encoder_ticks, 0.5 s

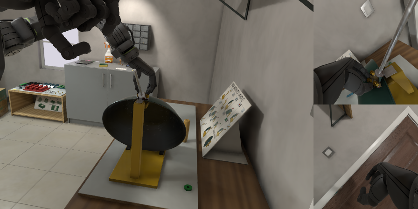R joints 84 63 -56 113 42 -65 50, 602 -279 509, 64 0 -77, 77 0 64, 11, tips 14 23 91, 14 56 92, 5 36 62, -8 34 55, -17 33 50. L joints 123 47 -124 109 72 -62 76, 565 213 314, 0 0 -100, -99 -17 0, 13, tips 13 -26 104, 18 -52 105, 4 -51 105, -10 -52 102, -23 -54 92. Torso joints 784. Base. Camera 701 -532 538, -11 94 -33, 99 15 8
3007,2766,1415,3336,2526,1310,2618,11,14,23,91,14,56,92,5,36,62,-8,34,55,-17,33,50,3450,2587,638,3284,2862,1346,2914,13,13,-26,104,18,-52,105,4,-51,105,-10,-52,102,-23,-54,92,784,0,0,2048

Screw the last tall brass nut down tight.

3007,2766,1415,3336,2526,1310,2618,11,14,23,91,15,55,92,5,36,62,-8,34,55,-18,33,50,3449,2588,637,3286,2859,1345,2915,5,13,-30,104,18,-48,105,4,-46,105,-10,-48,102,-23,-48,92,784,0,0,2048
